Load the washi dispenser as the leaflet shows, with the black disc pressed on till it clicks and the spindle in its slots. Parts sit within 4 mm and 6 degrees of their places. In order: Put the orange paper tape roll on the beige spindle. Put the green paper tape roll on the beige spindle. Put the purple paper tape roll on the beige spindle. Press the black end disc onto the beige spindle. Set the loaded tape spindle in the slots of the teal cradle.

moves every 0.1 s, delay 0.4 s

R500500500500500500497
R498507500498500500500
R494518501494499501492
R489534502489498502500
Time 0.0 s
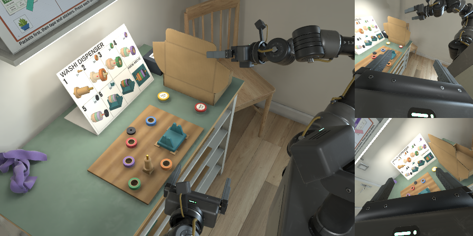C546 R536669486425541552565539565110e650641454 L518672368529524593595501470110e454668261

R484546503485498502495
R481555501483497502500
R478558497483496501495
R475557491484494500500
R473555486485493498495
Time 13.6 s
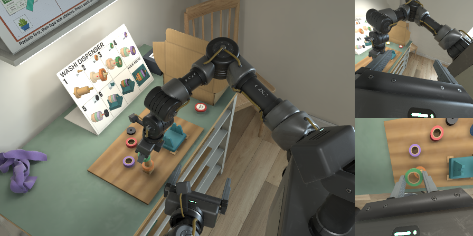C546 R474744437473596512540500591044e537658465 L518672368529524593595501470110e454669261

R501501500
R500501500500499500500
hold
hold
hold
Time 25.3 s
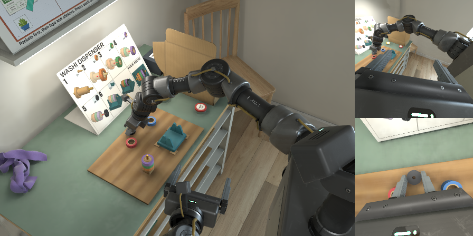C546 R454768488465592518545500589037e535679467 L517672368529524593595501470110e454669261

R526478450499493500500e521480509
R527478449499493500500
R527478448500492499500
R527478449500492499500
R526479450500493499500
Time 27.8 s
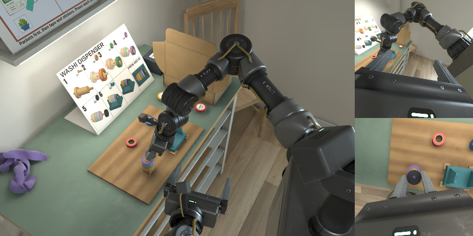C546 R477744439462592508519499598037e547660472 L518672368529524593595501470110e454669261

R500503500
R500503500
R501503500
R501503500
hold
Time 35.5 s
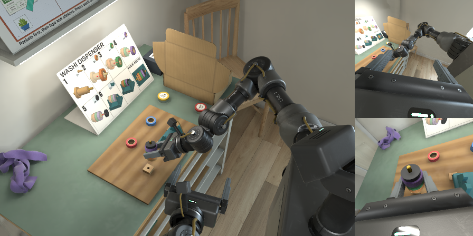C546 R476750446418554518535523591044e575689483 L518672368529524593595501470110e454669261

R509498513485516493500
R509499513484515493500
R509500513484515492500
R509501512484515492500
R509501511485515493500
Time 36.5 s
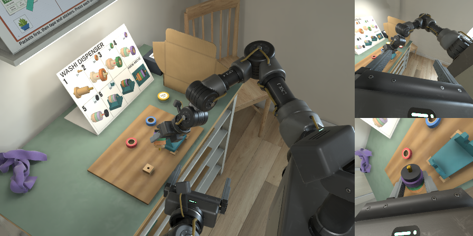C546 R484748458443580519577545544044e570673482 L518672368529524593595501470110e454669261

R508500511484515494500
R509500511484515494500
R509500511485514493500
R509500511485515493500
R508500510485515493500
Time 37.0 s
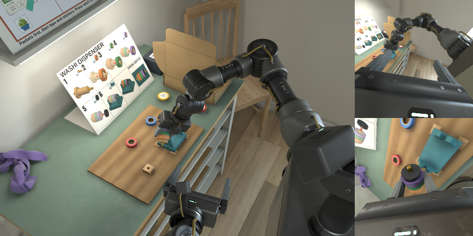C546 R488748464456589510590543512044e572671482 L518672368529524593595501470110e454669261

R508500510485515493500e501497500
R508500510485514493500
R508499510485514494500
R508499510486514494500
R508500508487513494500
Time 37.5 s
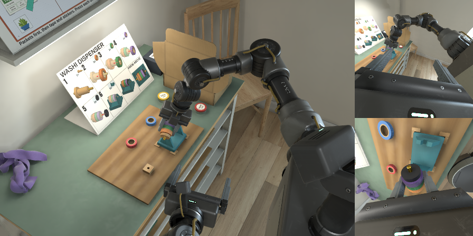C546 R492749469467594496593532481044e574671483 L517672368529524593595501470110e454669261

R506501507489511495500
R504505504493507497500
R502508502496504498500
R501507500
R500504500
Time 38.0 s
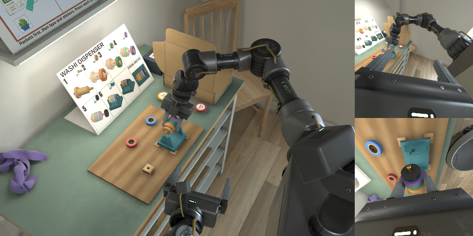C546 R496749473474595480588515455044e574671483 L518672368529524593595501470110e454669261

hold
hold
hold
hold
hold
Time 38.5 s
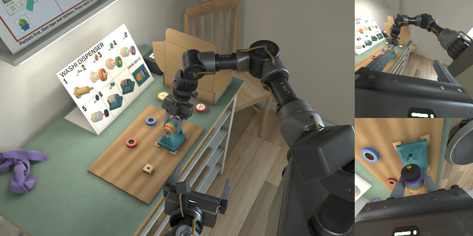C546 R497751474475594477586510450044e574673483 L518672368529524593595501470110e454669261

R500501500
R500503500
R500505499499500500500
R500505499
R499504499
R499503499
R500504499
R500504499
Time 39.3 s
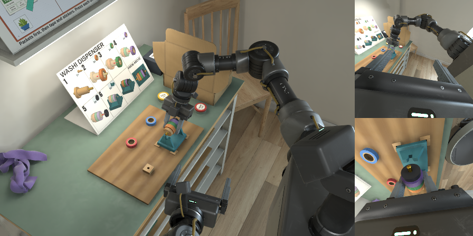C546 R497753474475594476586510450044e573673483 L518672368529524593595501470110e454669261

R501505500499500501500
R500505501498500502500
R501505501
R501505501498500501500
R501505500497500501500
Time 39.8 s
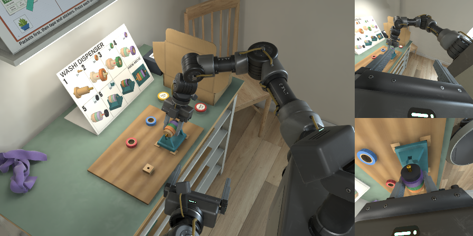C546 R496755474475594476586510450044e573674483 L518672368529524593595501470110e454669261

R500505500497500502500
R500505499497500502500
R500505500498500502500
R500505500498500502500
R500506500
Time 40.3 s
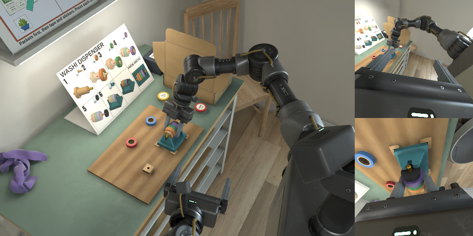C546 R497757474473592472586509449044e574676483 L518672368529524593595501470110e454669261

R500505499
hold
hold
hold
R501499500500500499515
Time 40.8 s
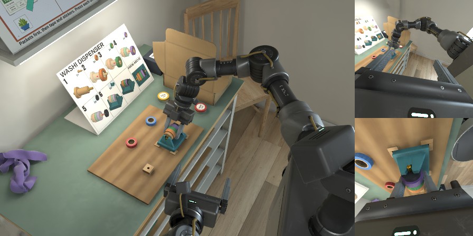C546 R496760474471591469585510449044e575678483 L518672368529524593595501470110e454669261

R500499500500500499513
hold
R500500500
R501499500
R501490499
R502479498
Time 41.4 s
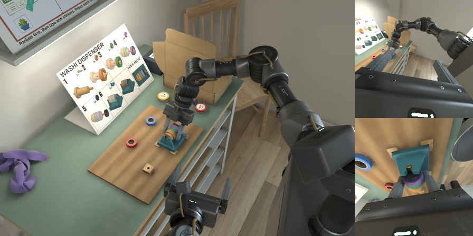C546 R496760474471591470585510449057e575678483 L518672368529524593595501470110e454669261

R506466497
R512460495
R519458493e524484502
R524462491e528486502
R524470491
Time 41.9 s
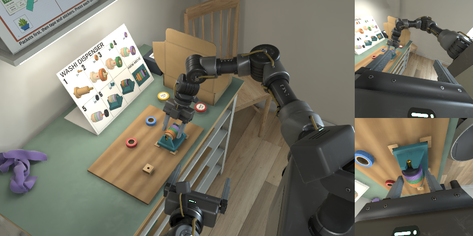C546 R497756474471591470585510449057e576677484 L517672369529524593595501470110e454669261

R520477492
R514486495
R509492497
hold
R502498499
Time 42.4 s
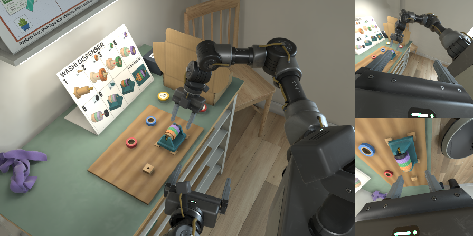C546 R506739470471591470585510449057e586671484 L518672368529524593595501470110e454669261

hold
hold
hold
hold
hold
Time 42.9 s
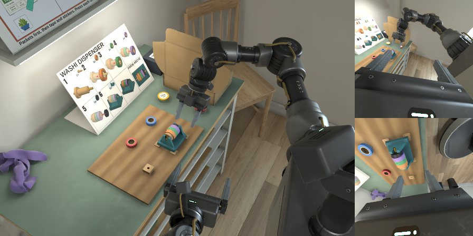C546 R509736469471591470585510449057e590670484 L518672368529524593595501470110e454669261

hold
hold
hold
hold
hold
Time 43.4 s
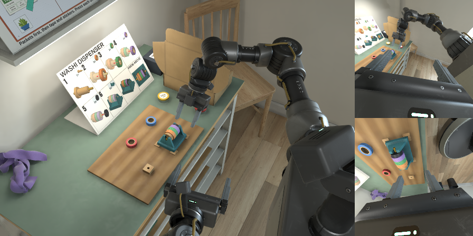C546 R509736469471591470585510449057e590670484 L518672368529524593595501470110e454669261

hold
hold
hold
hold
hold
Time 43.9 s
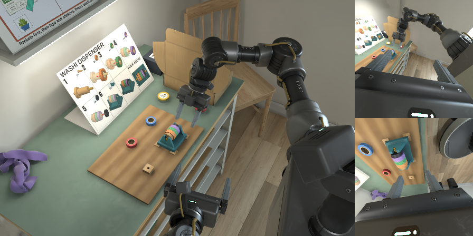C546 R509736469471591470585510449057e590670484 L518672368529524593595501470110e454669261

done
